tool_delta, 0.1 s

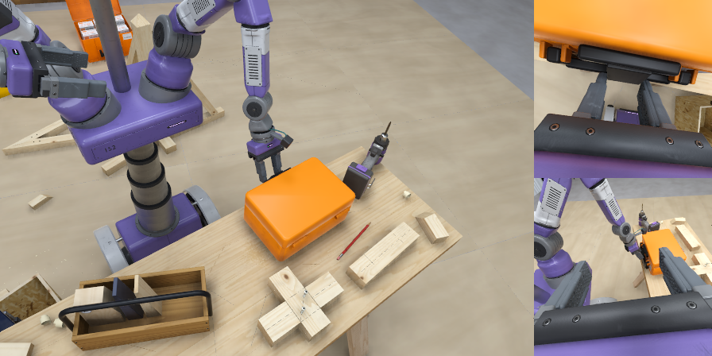R -278 407 551, 78 38 50, 55 -5 -83, 94. L 88 830 699, 24 92 -32, -79 0 -61, 44. Camera 905, 7 77 64, 100 -9 0

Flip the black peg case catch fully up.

R500501500 L498500494500482500490
